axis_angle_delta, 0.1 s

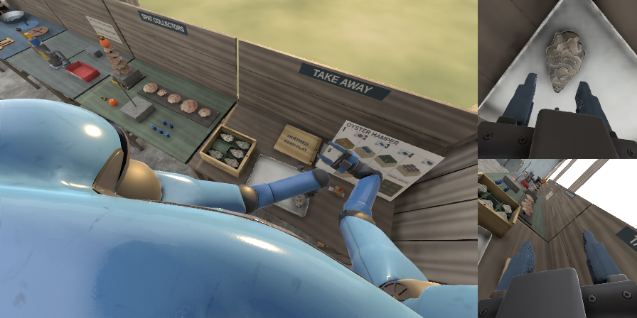R 592 -205 241, 22 97 11, 50 -21 84, 66. L 416 -186 61, 0 0 -100, -48 88 0, 54. Base. Camera 90 24 878, 43 17 -89, 38 -93 0

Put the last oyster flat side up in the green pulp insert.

right position: 0.0 0.0 0.0
left position: -0.4 0.5 -0.9; rotation: 0.31 -0.62 -0.72 0.7
base: 0.0 0.0 0.0
